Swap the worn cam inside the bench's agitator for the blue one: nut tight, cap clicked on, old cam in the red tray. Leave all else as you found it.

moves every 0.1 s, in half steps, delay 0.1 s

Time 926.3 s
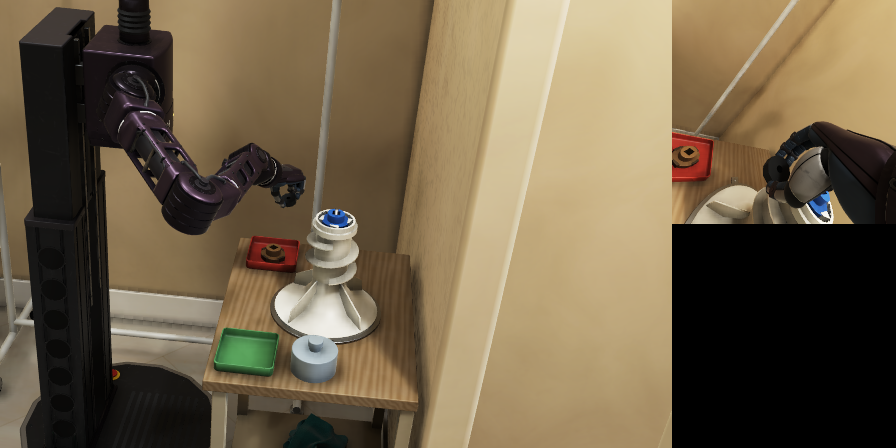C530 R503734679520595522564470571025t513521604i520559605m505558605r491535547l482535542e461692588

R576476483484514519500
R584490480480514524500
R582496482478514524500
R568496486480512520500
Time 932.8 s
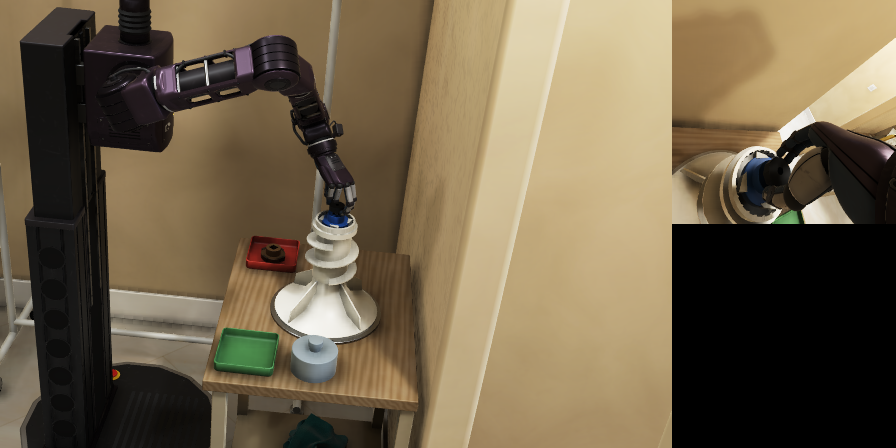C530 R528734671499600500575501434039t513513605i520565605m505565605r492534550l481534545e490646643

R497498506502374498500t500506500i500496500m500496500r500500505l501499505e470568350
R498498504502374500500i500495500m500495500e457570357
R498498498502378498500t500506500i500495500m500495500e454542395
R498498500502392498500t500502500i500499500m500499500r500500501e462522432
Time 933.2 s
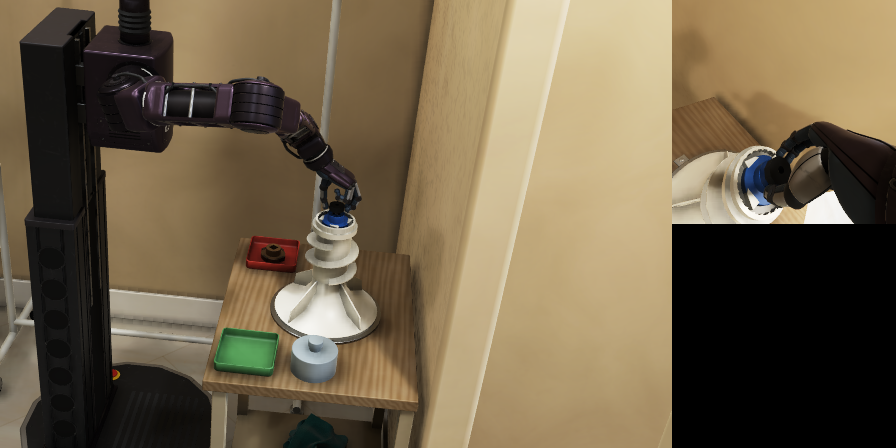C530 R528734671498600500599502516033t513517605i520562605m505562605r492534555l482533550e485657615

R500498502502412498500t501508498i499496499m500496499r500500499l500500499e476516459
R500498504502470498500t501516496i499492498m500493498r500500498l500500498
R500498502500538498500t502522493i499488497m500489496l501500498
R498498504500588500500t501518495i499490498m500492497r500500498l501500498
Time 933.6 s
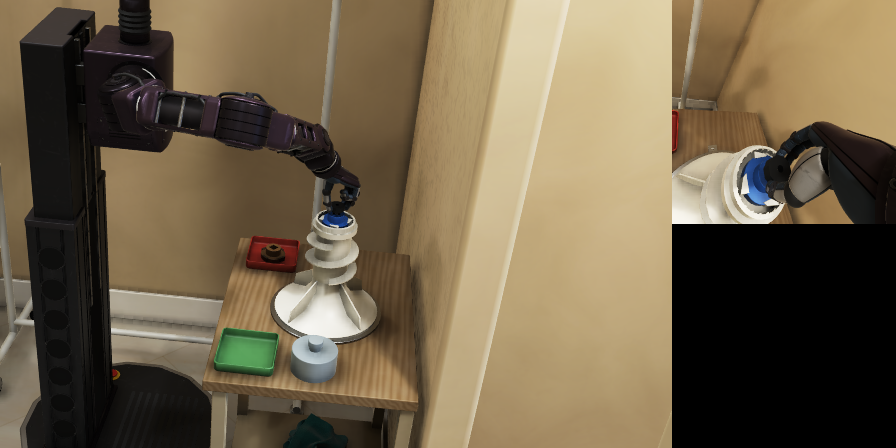C530 R528735671499600500584501554026t512521604i520560605m505559605r492534554l482533549e480661605

R500498504500614500500t503518495m500491497r500500498l501500498e536516548
R500498504500622500500i498490498r500500498e547490579
R500498504498626500500t504516495i499492498m500493498r500500498l500500498e549452613
R500498504496626500500t504513497i499494499m499495499r500500498l500500498e541426641
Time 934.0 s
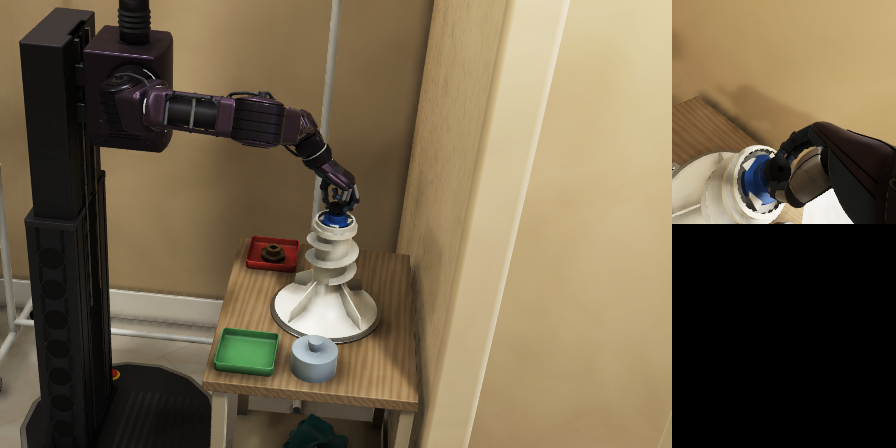C530 R528735671498600501598502479025t511521604i520559605m505559604r492534552l483533547e486663614

R500498502496626500500t504511497i499495499m499496499r500500498e525422655
R500498500496626500500t504509498i499496499m500497499r500500498l500501498e512444644
R502498498498626500500t504508498i499496499r500501498e507478617
R502498500498612500500e504498589
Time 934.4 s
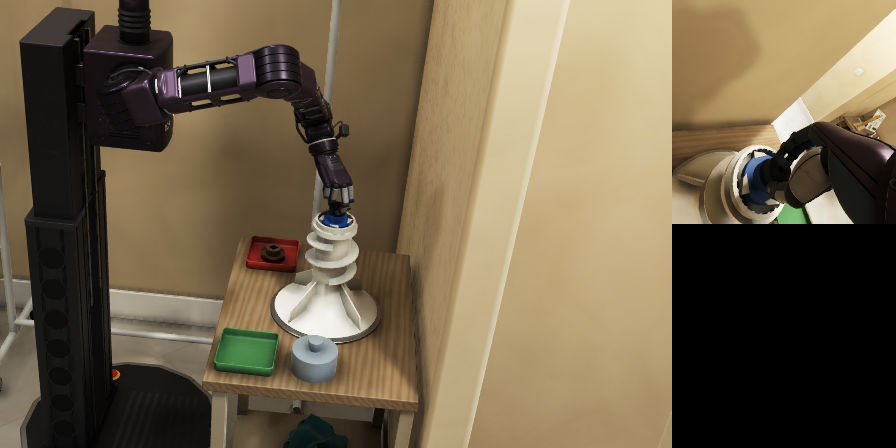C530 R528735672499600501546501411026t512520604i520559605m505559605r492534549l482533544e492650642

R500498500498588500500e501502572
R500498500498530500500t501504500i500499500m500499500
R502496500500464500500t500499500i500501500m500501500r500499501
R500496498500412500500t500497500i500503500m500503500e489470465
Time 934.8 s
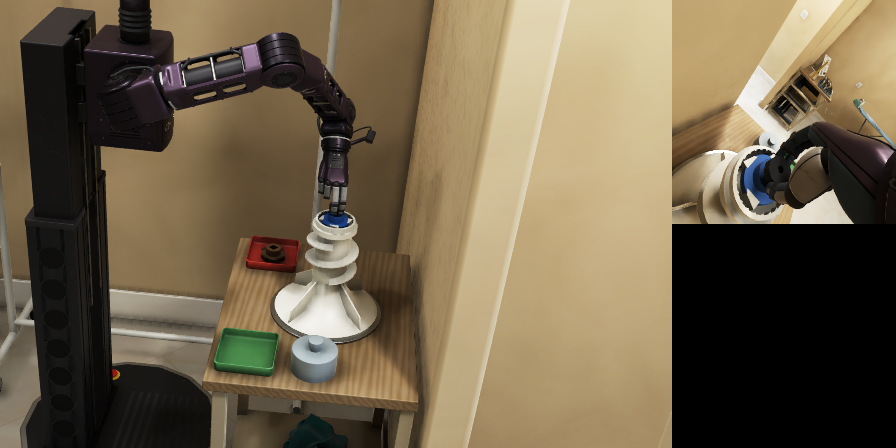C530 R528735672499600500506500400027t512520604i520560605m505559605r492534548l482534544e492650656

R500498498500388500500t500496500i500505500m500505500e491480429
R498500500502378500500t500494500i500506500m500506500r500500502l500499503e492506391
R498500502502376500500t500495500r500499502e488518374
R498500502502376500500r499501504e481542360
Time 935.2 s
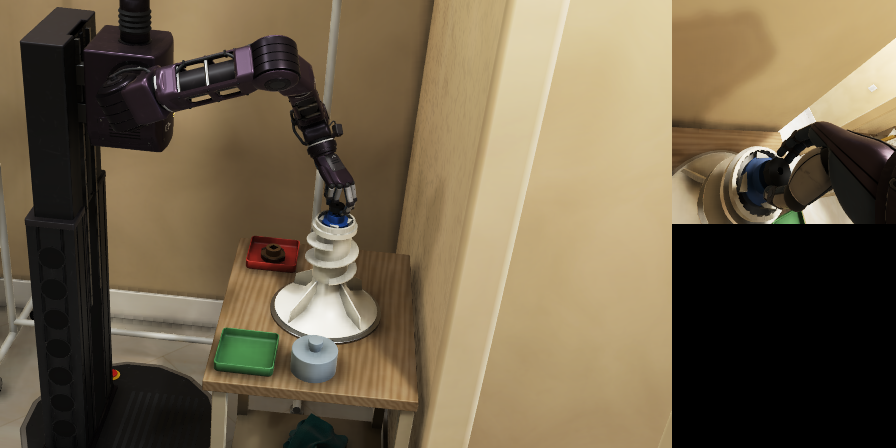C530 R528735671499600500575501434038t512514604i520565605m505565605r492533550l482533545e490646643

R498498504502376498500t501505500i500497500m500497500r499501505l500500504e470568350
R498498500502374498500i500495500m500496500e457570359
R498498498500374498500m500496500e454544395
R498500498500390498500t500504500i500496500m500496500r500500501e464522436
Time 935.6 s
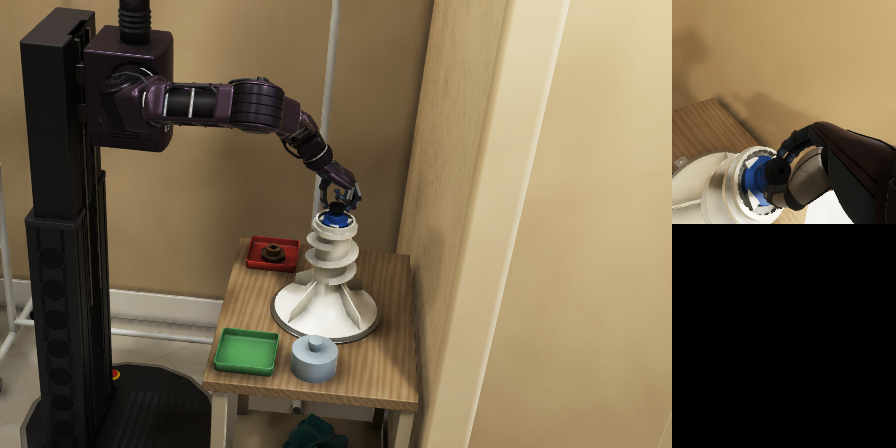C530 R528734672499600500599501516034t513516604i520563605m505563605r491534555l482533549e485657615

R500500502502410498500t500502500i500499500m500499500e476514461
R502498502502444498500t500507499i499497500m500497500r500500499l500500499e486514477
Rt501515496i499493499m500494498r500500497l501500498
Rt501521494i499491498m500492497
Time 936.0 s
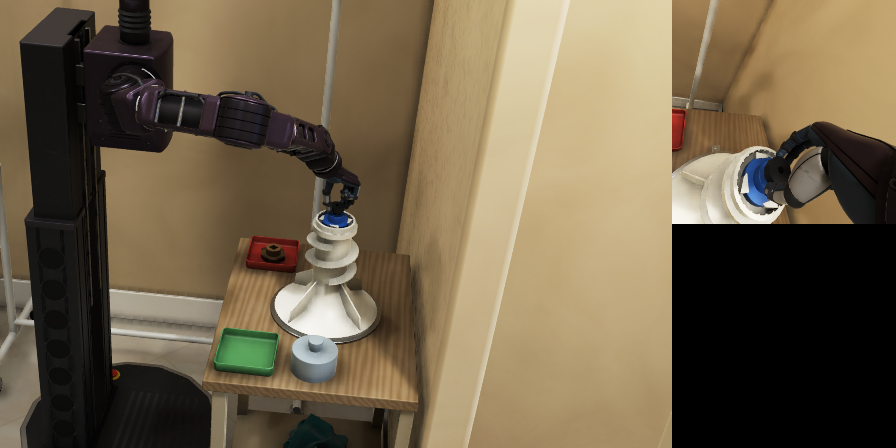C530 R528734671500600500576500565029t513519604i520560605m505560605r491534555l482533549e479660605

Rl501501498
Rt501521494i499489497m500490497r500500498l501500498
R500498502500512502500r500500498
R500500502500544502500r500500498l500500498
R500500502498578500500t502518495i499491498m500492498r500500498l500500498
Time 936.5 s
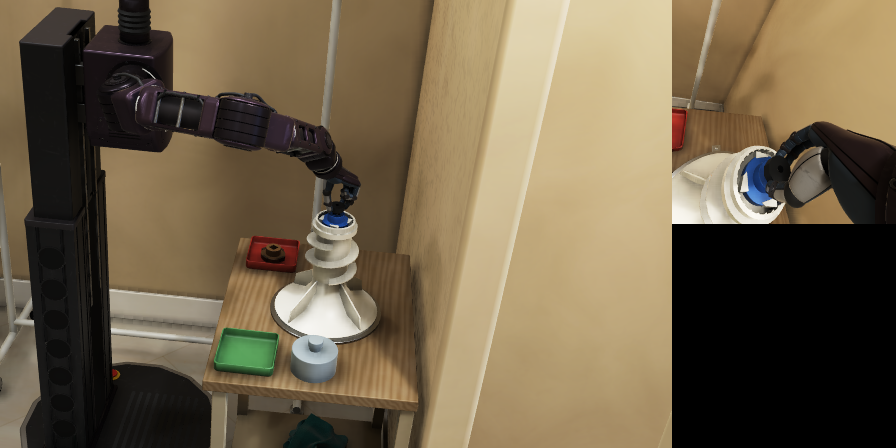C530 R528734671499600500578500563026t513521604i520559605m505559604r492534552l483533547e479661605

R500500502498604500500t502516496i499493499m500494499r500500498
R500500502500620500500t501513497i499494499r500501498l500501498e542508562
R500500504500624500500t501511497i499495499m499496499r500501498e549464597
R500502504498626500500t501509498i499496499m499497499e546428629
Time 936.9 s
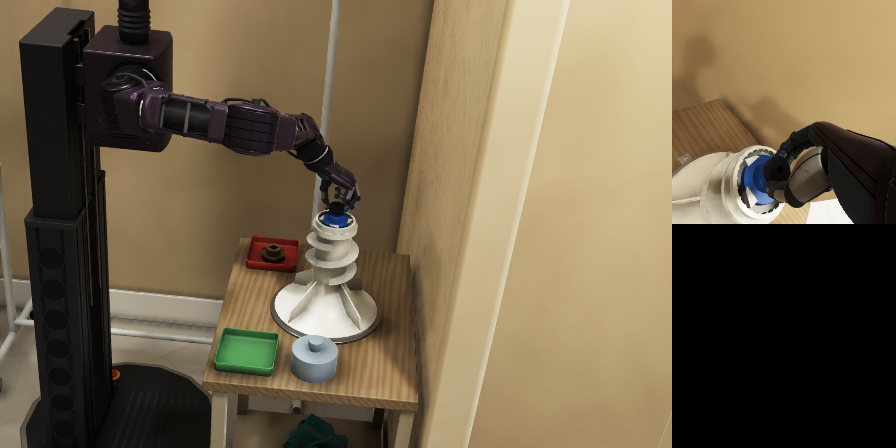C530 R528734671499600501600501501026t513520604i520559605m506559605r492534549l482533544e484665611

R500500502496626500500t502508498i499497499m500498499r500501499l500501499e534418650
R500500500496626502500t502509498e518432650
R500500498498628500500t503513497i499495499m500496499r500501499e509462632
R500498498498620500500t503519495i499493499m500493498e506492601
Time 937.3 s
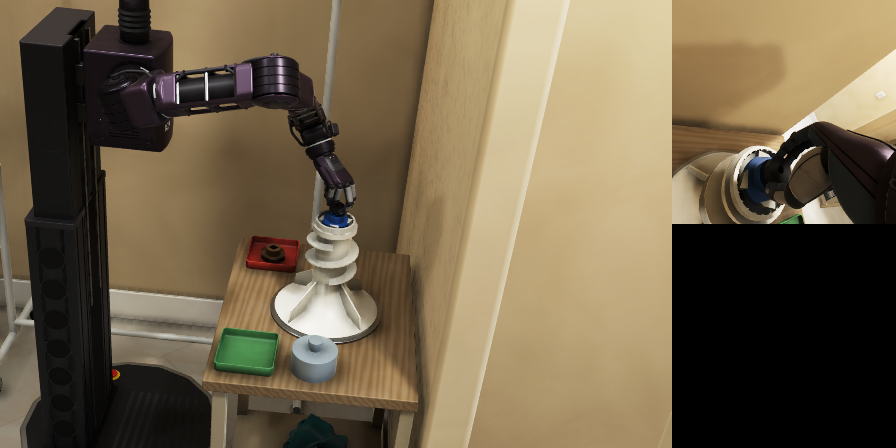C530 R528734672499600500564501423027t512519604i520559605m505559605r492535548l482535543e492651639

R500500498500604500500t503522494i499491499m500492498e502502581
R500500500500562500500t502513497i499495499m500496499e499500552
R500498500500494500500t501502500i500500499m500500499
R500500498500436500500t501498500i500502500m500502500
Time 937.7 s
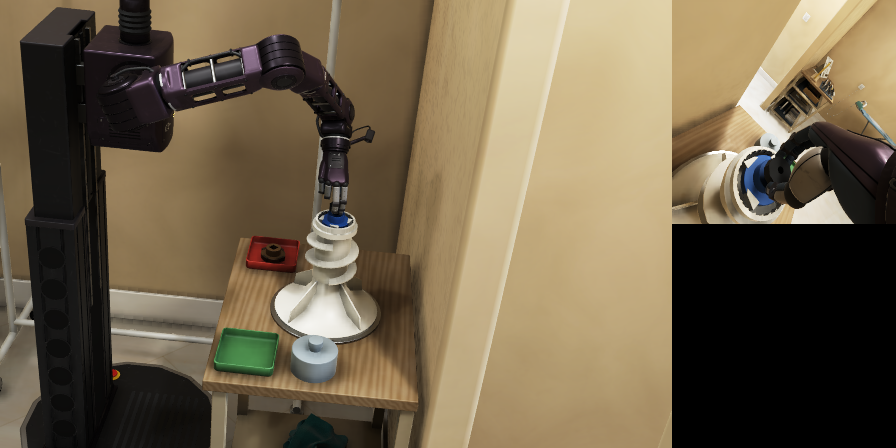C530 R528734672500600500501500400026t512519604i520558605m505558605r492536547l482535543e492650655

R500500498502400500500t500496500i500504500m500504500e489472449
R498500500502382502500t499494500i500506501m500507501r500500501l500500501e493494405
R498498502502374500500t499494500i500505500e491510381
R498498502502374498500t500497500i500504500r500498505l500498504e485528368
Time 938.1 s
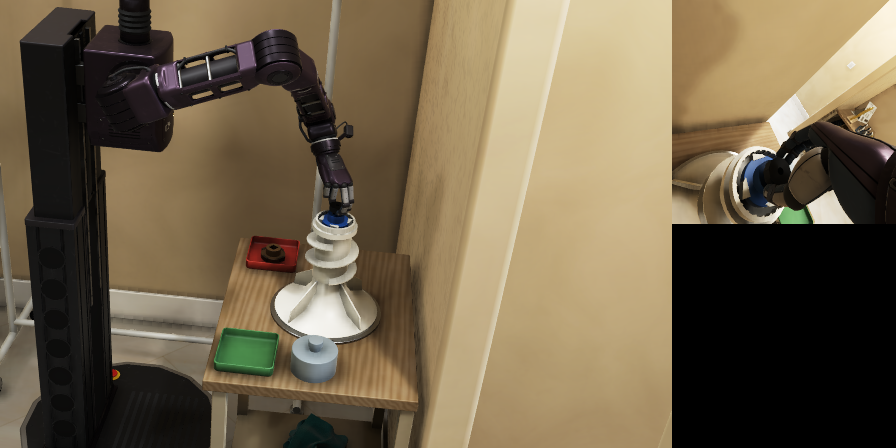C530 R528735671499600500558501419035t513515604i520562605m505562605r492536547l482535543e490646646

R498498504502376498500t500499500m500502500r500499503l500499503e476558355
R498500502500376498500t500507500i500495500m500495500r500499506l501499506e464570354
R500500498500376498500t500506500i500495500m500495500e454558375
R500500498500384500500t500505500m500495500e458532416
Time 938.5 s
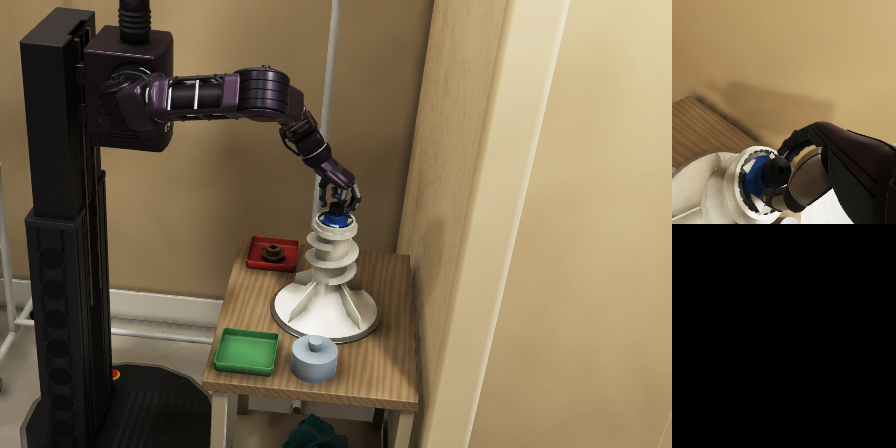C530 R528734672499600500600501494039t513513604i520565605m505565605r492534552l482533547e486655618

R500498502502400500500t500501500i500499500m500499500e469520447
R500498504502438498500t500507499i500496500m500497499l500500499e483518470
R500500504502506498500t501515497i499492499m500493498r500500498l500500498
R498500502500564500500t502519495i499490498m500491497
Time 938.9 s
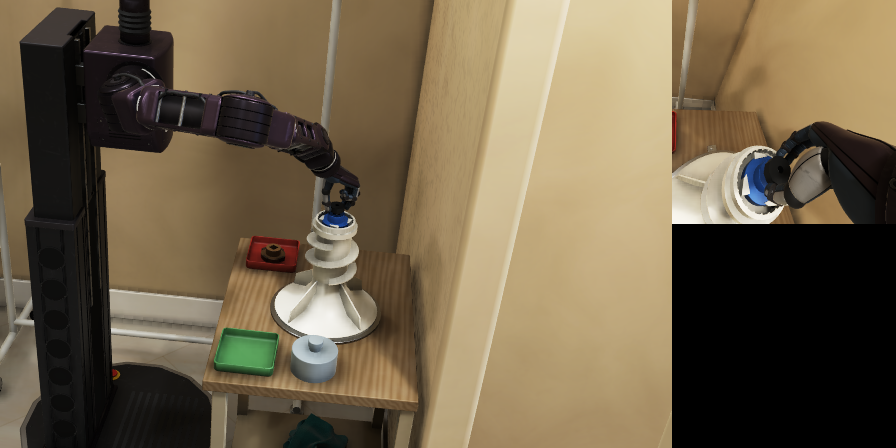C530 R528734672499600500581501558030t513518604i520561605m505561605r492534555l482533550e480661605

R500500500500602500500r500500498l501500498
R502500502500620500500t502518495i499489497m500490497r500500498l501500498e542506562
R500500502498626500500r500500498e551466599
R500500502498626500500t501517495i499491498r500500498l500500498e546430629
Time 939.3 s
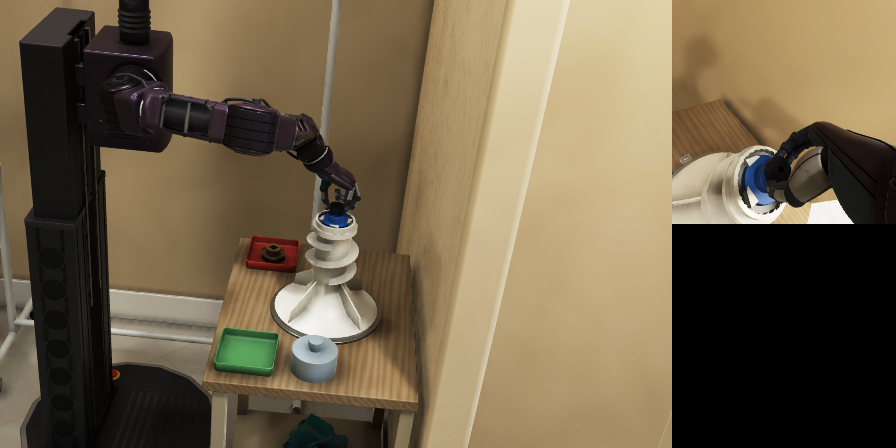C530 R528735672499600501600501501026t513521604i520559605m505559604r492534553l483533547e484665611

R500500500496626500500t502515496i499492498m499493498r500500498l500500498e532418648
R500498500496626500500t502513497i499494499m499494499r500500498e518434648
R500498498498628500500t502512497r500500498l500500498e509464632
R500498498498620500500t502511497i499495499m500495499r500500498e507494599
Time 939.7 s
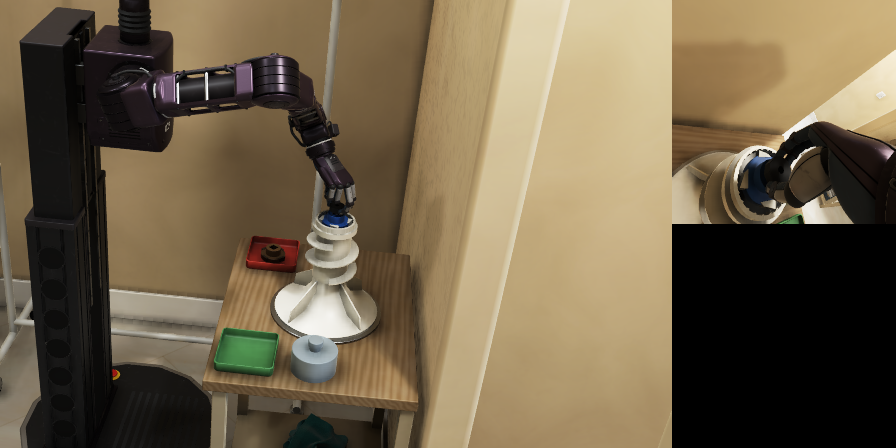C530 R528735672499600500564501423026t512520604i520559605m505559605r492534550l482533545e492651639

R498498500500600500500t502510498i499496499m500496499l500501499e503502577
R498500500500560500500t501507499i499498500m500498500e499500552
R498498500500494500500t500502500i500499500m500499500r500500501l500500501
R498498500500434500500t500499500i500502500m500502500
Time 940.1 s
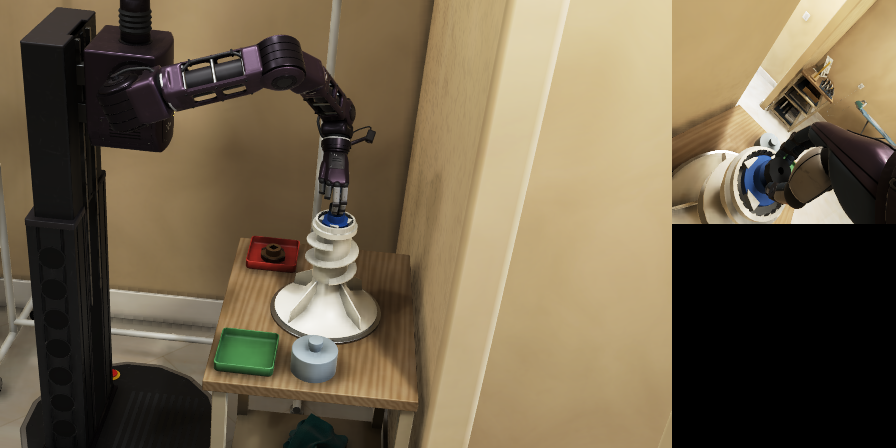C530 R528735672500600500500500400027t512519604i520559605m505559605r492534548l482534544e492650656

R498500498500398500500t500497500i500504500m500504500e491474447
R496500500500382500500t499494500i500507500m500508500r500500501e495494409
R496500502502374500500t498494500i500506500m500506500r500500502l500500502e491510381
R496500502504372500500t499496500l500500503e485528366
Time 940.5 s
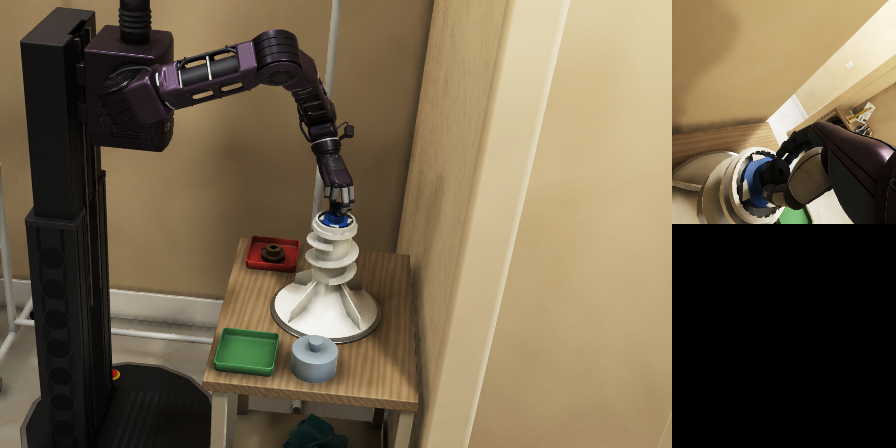C530 R529735671499600499557500418035t513515605i520563605m505563605r492534549l482534545e490646646

R498498504502374500500t500499500r499501504e476558351
R498498504502374498500t500507500i500495500m500495500r499500505l500499504e464570354
R500498502502374498500t500506500i500495500e454558375
R498498500502380498500t500506500i500495500m500495500r500500502e456534411
